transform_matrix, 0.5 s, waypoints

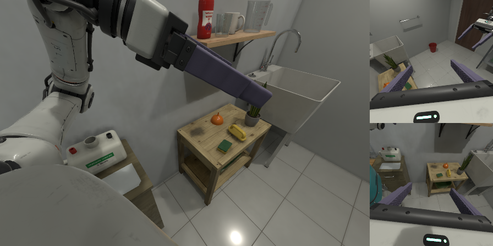R 356 -255 405, 42 68 -60, 85 -53 -1, 128. L 378 109 502, 57 -66 -49, -75 -66 3, 128. Base. Head 36 40. Camera 141 49 593, 62 44 -64, 58 -81 0
right matrix: 0.320 0.849 0.420 0.356 0.504 -0.528 0.683 -0.255 0.802 -0.007 -0.597 0.405; gripper: 0.128
left matrix: 0.343 -0.747 0.569 0.378 -0.346 -0.664 -0.663 0.109 0.873 0.031 -0.486 0.502; gripper: 0.128
base: 0.000 0.000 0.000
head: 0.620 0.699

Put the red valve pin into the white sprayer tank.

right matrix: 0.319 0.849 0.422 0.355 0.504 -0.529 0.683 -0.255 0.803 -0.005 -0.596 0.405
left matrix: 0.342 -0.747 0.570 0.376 -0.345 -0.664 -0.663 0.109 0.874 0.030 -0.485 0.503
base: 0.062 0.000 -0.001
head: 0.618 0.699
